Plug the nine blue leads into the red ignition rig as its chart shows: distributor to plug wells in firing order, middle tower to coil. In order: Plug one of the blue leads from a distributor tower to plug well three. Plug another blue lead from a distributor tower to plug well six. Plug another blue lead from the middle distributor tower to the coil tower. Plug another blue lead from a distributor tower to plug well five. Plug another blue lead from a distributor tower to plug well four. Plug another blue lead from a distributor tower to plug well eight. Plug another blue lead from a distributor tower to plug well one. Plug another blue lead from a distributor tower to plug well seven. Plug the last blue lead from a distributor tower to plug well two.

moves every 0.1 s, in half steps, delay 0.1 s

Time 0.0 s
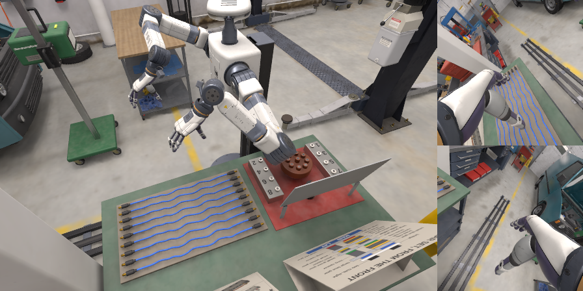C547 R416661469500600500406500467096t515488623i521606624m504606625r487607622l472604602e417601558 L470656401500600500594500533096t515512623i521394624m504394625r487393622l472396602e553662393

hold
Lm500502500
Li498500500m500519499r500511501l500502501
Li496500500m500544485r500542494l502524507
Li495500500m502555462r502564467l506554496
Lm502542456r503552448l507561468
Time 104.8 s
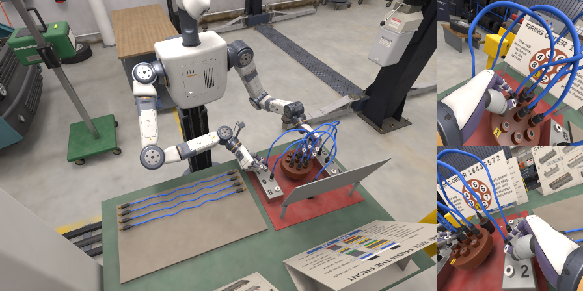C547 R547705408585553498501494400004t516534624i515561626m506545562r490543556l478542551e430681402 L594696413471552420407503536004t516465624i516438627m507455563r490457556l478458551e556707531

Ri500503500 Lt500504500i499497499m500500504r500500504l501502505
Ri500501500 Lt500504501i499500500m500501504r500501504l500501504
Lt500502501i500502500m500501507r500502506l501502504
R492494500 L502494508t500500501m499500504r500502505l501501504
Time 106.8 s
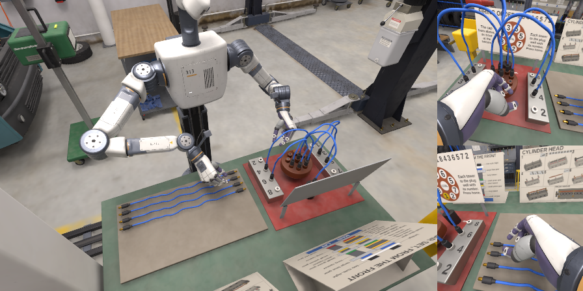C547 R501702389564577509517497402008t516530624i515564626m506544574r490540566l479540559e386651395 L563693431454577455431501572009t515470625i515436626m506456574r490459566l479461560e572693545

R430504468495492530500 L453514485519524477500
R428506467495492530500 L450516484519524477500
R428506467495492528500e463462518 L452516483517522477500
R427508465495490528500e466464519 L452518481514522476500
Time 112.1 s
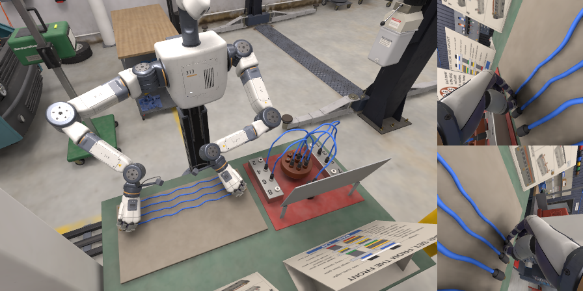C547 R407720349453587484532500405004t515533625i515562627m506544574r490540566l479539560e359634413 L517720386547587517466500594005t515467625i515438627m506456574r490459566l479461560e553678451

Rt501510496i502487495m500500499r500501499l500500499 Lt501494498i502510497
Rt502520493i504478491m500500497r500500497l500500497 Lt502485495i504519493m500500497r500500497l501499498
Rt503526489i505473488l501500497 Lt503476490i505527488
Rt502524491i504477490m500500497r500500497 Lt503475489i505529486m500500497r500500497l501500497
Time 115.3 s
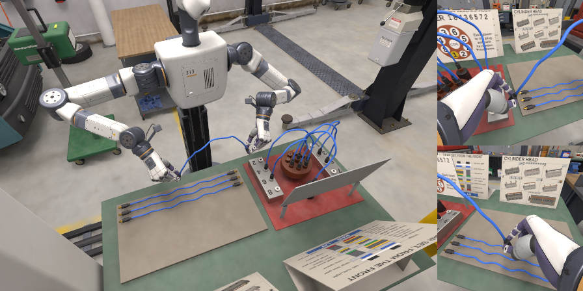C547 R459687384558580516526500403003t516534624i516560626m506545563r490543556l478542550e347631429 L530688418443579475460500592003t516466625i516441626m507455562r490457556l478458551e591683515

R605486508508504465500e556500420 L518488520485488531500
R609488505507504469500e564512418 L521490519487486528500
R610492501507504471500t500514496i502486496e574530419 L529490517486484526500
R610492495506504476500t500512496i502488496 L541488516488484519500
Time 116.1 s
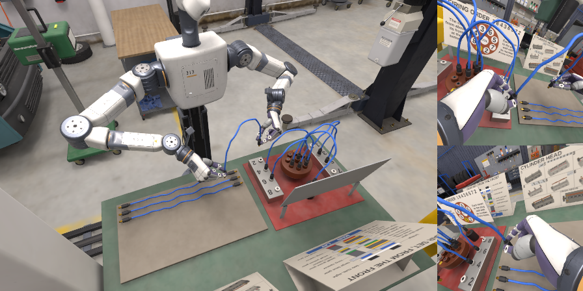C547 R504683383581555519522500402003t515535624i516559626m506545563r490543556l478542550e376639398 L545682426431553451441500581003t516466625i516441626m507455562r490457556l478458551e591674545

R611512474t503525490i504476490e612516453 L587498511501482498500e508448539
R610520478t503525489i502474488e610522463 L589502502501482498500e507458527
R609524482t507523490e613524473 L592504495501484498500
R607526491t513522491i498474487e609526482 L598506487500488498500
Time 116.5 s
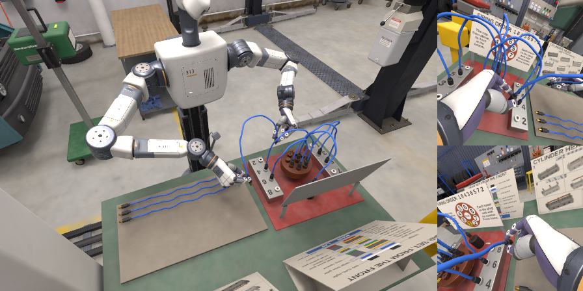C547 R527686378582555518521500402000t507538623i520558626m506545563r490543556l478542550e399643388 L563682427439555443432500573003t516466625i516441626m507455562r490457556l478458551e594663553

R607526499t515523491i501475488e609528491 L603510482500490500500
R599526510e601528499 L599510477
R587528517e592528505 L591512475t501486495m500500501
R562526517e566524508 L569514478t501484495i502515495
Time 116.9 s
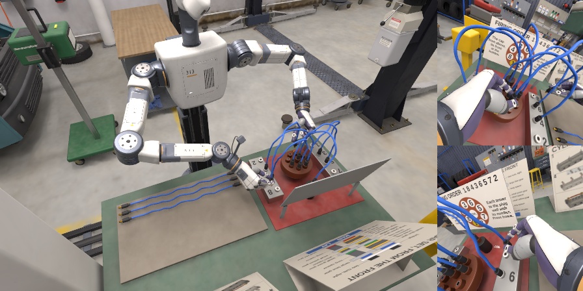C547 R548692379582555518522500402002t515535624i519559626m506545563r490543556l478542550e421648386 L583684423442555440428500570003t516466625i516441626m507455562r490457556l478458551e599651552

R539528515e544524509 L548518486500498498500t502482494i503518494
R516530506t505523491i500478491e521524509 L521524493t502479492i503520492
R503530503t504516494i499486494m500500499e508524508 L505530497t501486495i502514495
R498522500t503513496i495488495e501514504 L500522498
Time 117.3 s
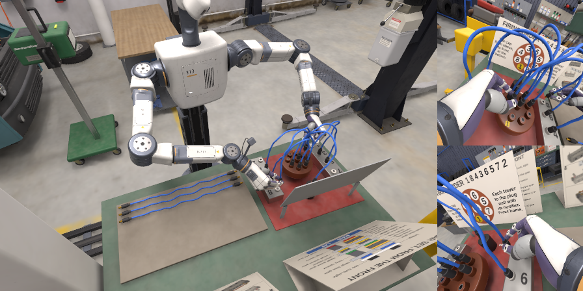C547 R555698381582555518521500402001t517535624i526558626m506545563r490543556l478542550e431653388 L592688420442555439428500569003t516465625i515441626m507455563r490457556l478458551e602645547

R500508500500502500500t505512496i491487495 L500510500
Ri499487495
Rt502512496i501489496m500500501
hold
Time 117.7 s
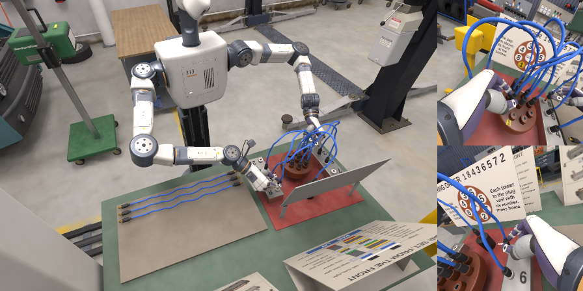C547 R555699381582555517520500402003t520535624i516559626m506545562r490543556l478542550e432655388 L592690420442555439428500569003t516466625i515441626m507455563r490457556l478458551e602648547

hold
R498502500490500502500t499512496i502488496 L500504500494500501500
R496504501483500504500 L502506501488500503500
R497506503477500506500
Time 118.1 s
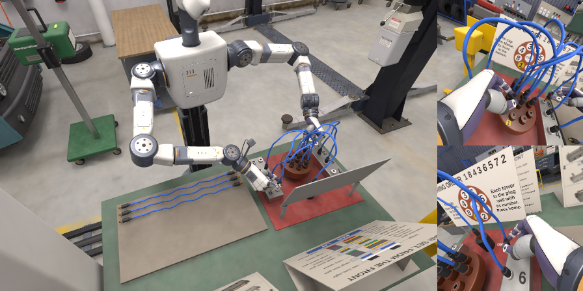C547 R555700381581557515520496402003t519535624i516560626m506545563r490543556l478542550e432655388 L592691420442553438428502569003t516466625i515441626m507455563r490457556l478458551e602648547

R499506502479500505500t499511496
R499504502486500503500
hold
hold
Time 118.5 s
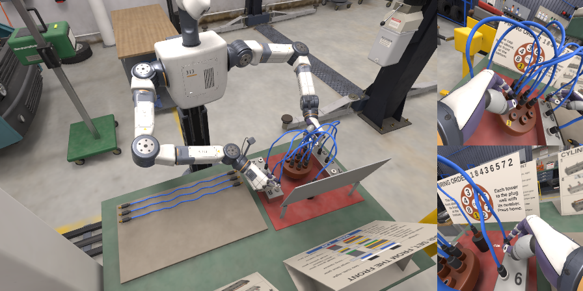C547 R555701381579560508521485403003t518535624i516560626m506545563r490543556l478542550e432656389 L592691420442551437428503569003t516466625i515441626m507455563r490457556l478458551e601648548

hold
R502498501496500499500t499512497i502487496 L498502500499500504500
R502500501493500498500 L498502499500500506500
R502504501 L500506500
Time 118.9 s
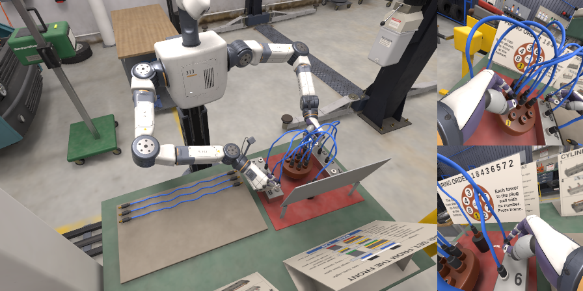C547 R555701381580560507521483404003t517535624i516560626m506545563r490543556l478542550e432657389 L592691420441550437428502569003t516466625i515441626m507455563r490457556l478458551e602648547

R502508500 L502508500
R500512500 L500512500
R500512500 L500512500
R500508500 L500508500
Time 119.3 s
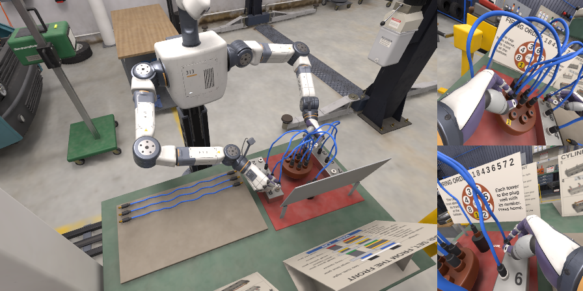C547 R555702381580560506521482404003t517535625i515560626m506545563r490543556l478542550e433659390 L592693420440549437428501569003t516466625i515441626m507455563r490457556l478458551e602648547

Rt499514495i502484495
Rt499517494i503482494
Rt500519493i504480492
Rt500521491i504477490
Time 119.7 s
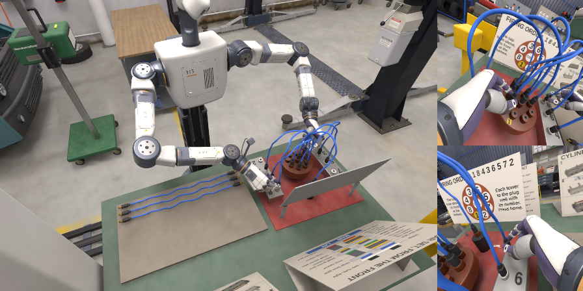C547 R555702381580559506520482404002t517535624i516560626m506545563r490543556l478542550e433659390 L592693420440549436428501569003t516466624i515440626m507455563r490457556l478458551e602648547

R500502498t500525489i504474488e501492498
R500492498i501474488e499484494
R501484498t505517494i496481492 Lt501484494i503517494
Rt509509498i498488496m500500499 Lt501481493i503519493
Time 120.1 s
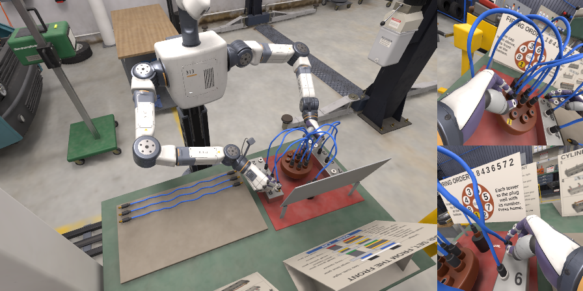C547 R555701381580560506520482404000t509537623i518559626m506545563r490543556l478542550e433658390 L592693420440549437428501569003t516466624i515440626m507455563r490457556l478458551e602648547

Rt511511497 Lt501479492i504522492
Ri501488496 Lt500486496i502514496m500500499
Rt504513496
Li501514495
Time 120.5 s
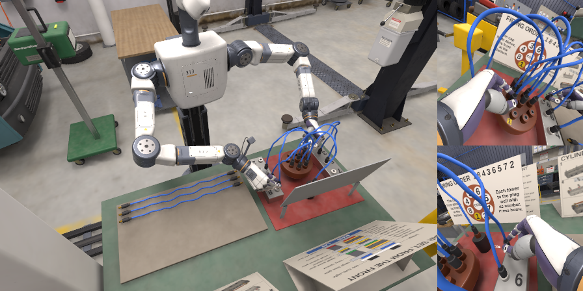C547 R555701381580560506520482404003t518534625i516559626m506545562r490543556l478542550e433657389 L592693420440549437428501569003t516465624i516440627m507455562r490457556l478458551e602648547

Rt500512496i502488496m500500501 Lt501485495i503516494
Lt501484495i503517494m500500501
Lt501481493i503519493
Lt501485495i502515495
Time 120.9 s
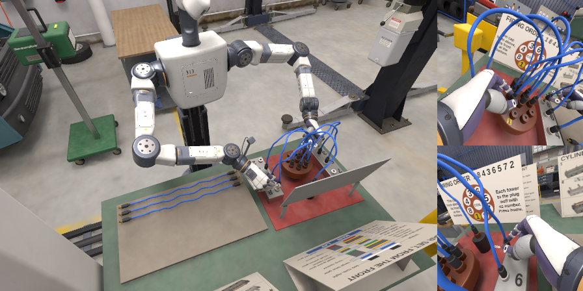C547 R555701381580560506520482404003t517534624i516559626m506545563r490543556l478542550e433657389 L592693420440549437428501569003t516466625i516441626m507455562r490457556l478458551e602648547

hold
Rt499512496 Lt500486495i502514495
hold
hold
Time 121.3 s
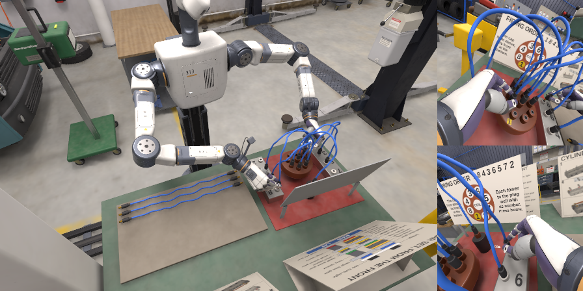C547 R555701381580560506520482404003t516534624i516559626m506545563r490543556l478542550e433657389 L592693420440549437428501569003t516466625i515441626m507455563r490457556l478458551e602648547

Lt501486496
hold
hold
R500500498503500505500
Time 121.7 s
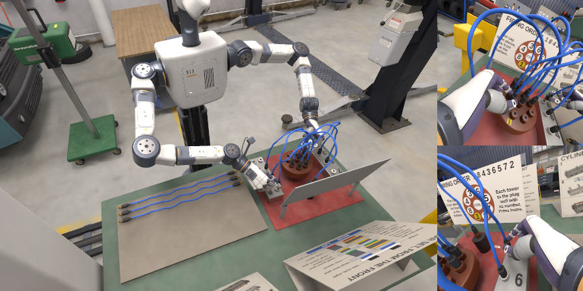C547 R555701381580560506520482404003t515534624i516559626m506545563r490543556l478542550e433657389 L592693420440549437428501569003t516466625i515441626m507455563r490457556l478458551e602648547

R500498498508500508500
R502500500508500508500
R500508500
R500512500
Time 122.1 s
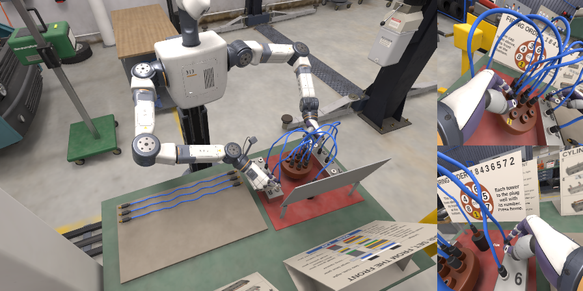C547 R555701381577563509521488403003t515534624i516559626m506545563r490543556l478542550e434654388 L592693420440549437428501569003t516466625i515441626m507455563r490457556l478458551e602648547

R500512500
R500510500
Rt501514495i502486495
Rt502517494i503483493
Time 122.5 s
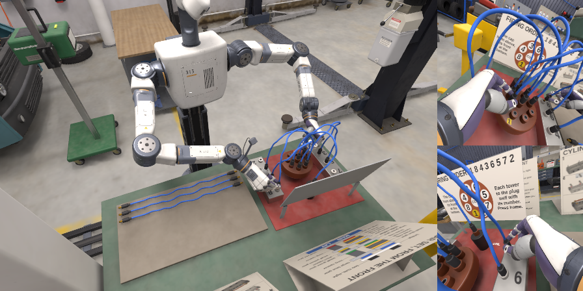C547 R555702381577563509521487403003t516535624i516559626m506545563r490543556l478542550e434655389 L592693420440549437428501569003t515466625i515441626m507455563r490457556l478458551e602648547

Rt501520493i503480492
Rt502522492i504478491
R500504498t502525490i505475489
R500496498
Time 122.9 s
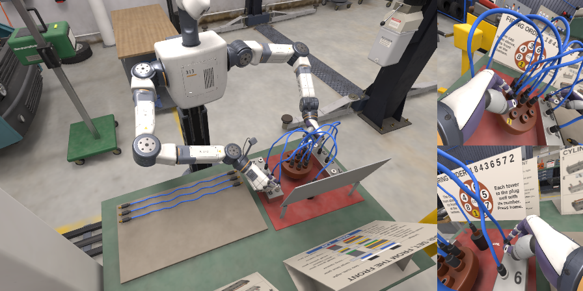C547 R555702381577563509521487403002t516535624i516559625m506545563r490543556l478542550e434655389 L592693420440549437428501569003t515466625i515441626m507455563r490457556l478458551e602648547

R500490498
R502490500t502524491i504477490
Rt502516494i503484494m500500499
Rt501512496i501488496
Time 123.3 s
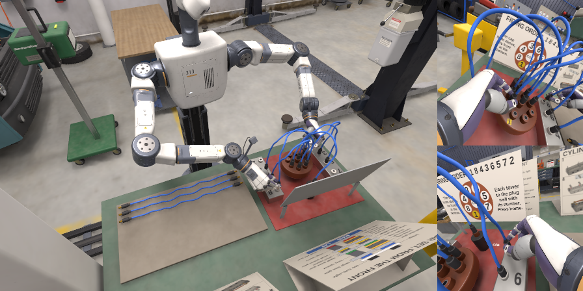C547 R555701381577563509521488403002t515535624i518559626m506545563r490543556l478542550e434654388 L592693420440549437428501569003t516466625i516441626m507455563r490457556l478458551e602648547

hold
hold
Rt503512496m500500501
hold
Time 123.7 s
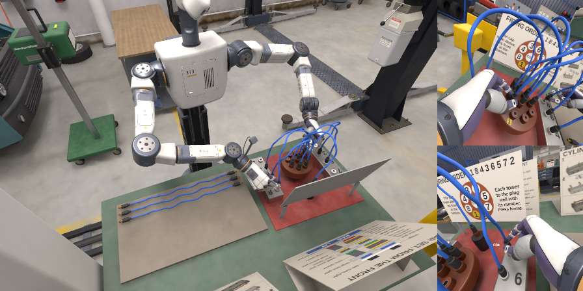C547 R555701381577563509521488403003t514535624i516559626m506545562r490543556l478542550e434654388 L592693420440549437428501569003t516466625i516441626m507455563r490457556l478458551e602648547

hold
R500500498509500502500e503484495
R501500498522500505500
R501500498522500505500
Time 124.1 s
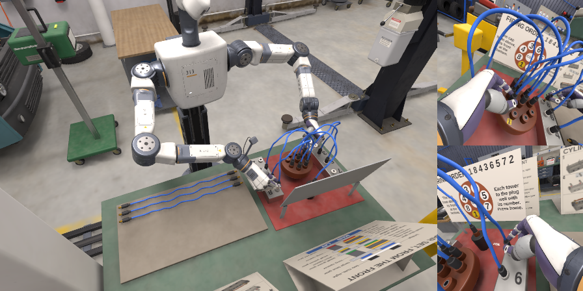C547 R555701381577563511521492403003t515534624i516559626m506545563r490543556l478542550e434653388 L592693420440549437428501569003t516466625i516441626m507455563r490457556l478458551e602648547

R502504500
R500510500
R500512500
R500510500t501512496 Lt500485495
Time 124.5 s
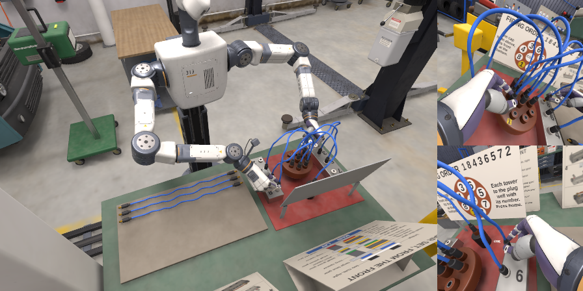C547 R555702381575564516521499402003t515534624i516559626m506545563r490543556l478542550e434651388 L592693420440549437428501569003t516466625i516441626m507455563r490457556l478458551e602648547

hold
hold
hold
R500512502 L498512500500500502500
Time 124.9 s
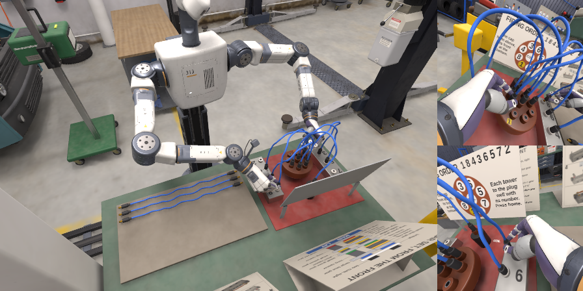C547 R555703381576564516521499402003t515534624i516559626m506545563r490543556l478542550e434652388 L592693420440549437428501569003t515466625i515441626m507455563r490457556l478458551e602648547

R500522502498500500500t502517494i503483493 L498522500499500504500t500480493i503519493
R501528504t503521492i504479491 L499528502t501477491i504523491
R501530506t503525490i505475489 L499528502t502472488i505527488
R501530506t503529487i505472487e507510504 L497532503t502469486i505531485
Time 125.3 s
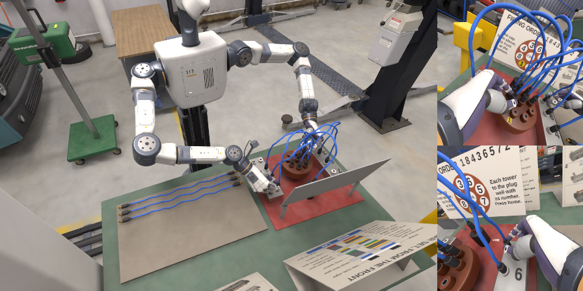C547 R555705382576563515521498402002t516535624i517559625m506545563r490543556l478542550e434654389 L592695420440547436427501569002t517465624i518440626m507455563r490457556l478458551e602648546

R503532505t503532485i506468484e509508504 L496532501t501466483i504535481
R503532505t503535482i507464480e509508504 L496534501t503464481i506539478
Rt503538479i508461477e503512503 L496534501t503461478i507542474
hold
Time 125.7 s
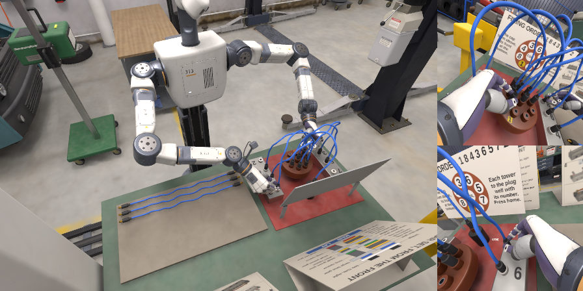C547 R555706382576563514521497402001t517536624i516559625m506545563r490543556l478542550e435655389 L592696420440547435427503569001t518463624i517440626m507455563r490457556l478458551e602649546

hold
R504516501 L500518498
R504508499 L503506497
R503500497 L503500497
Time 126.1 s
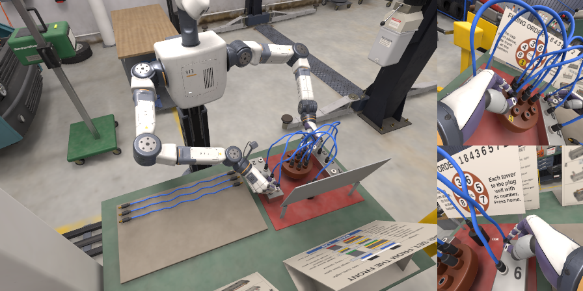C547 R555706382576563515521497402000t517537623i516560626m506545563r490543556l478542550e435655389 L591697421440547435427502569000t517462623i516439626m507455563r490457556l478458551e602649546

R503496497 L503494497
R503496497 L503494497
R501496498
hold
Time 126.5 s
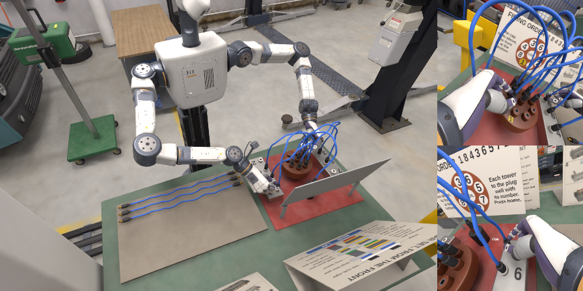C547 R555706381575564515521499402001t515537623i516560625m506545563r490543556l478542550e435654388 L592696420439548437428500569000t516462623i516439626m507455563r490457556l478458551e602648546

Rt506537479
hold
Rt503520492i504478491 Lt503480492i504524491
Rt499500500i500499500 Lt500501500i500501500
Rt500498500i500502500 Lt500502500i499498500
Rt499497500i498504500 Lt500503499i499496499
